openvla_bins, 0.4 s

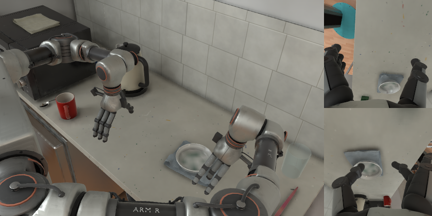R 178 194 964, -20 67 71, -62 47 -62, 65, tips 0 -42 145, 23 102 130, 0 41 146, -23 103 129. L -169 59 1107, -1 79 61, 55 -51 66, 126, tips 0 89 136, 23 -87 139, 0 -87 138, -23 -87 139. Base. Camera 857, 1 -79 -61

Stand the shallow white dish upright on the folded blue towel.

done
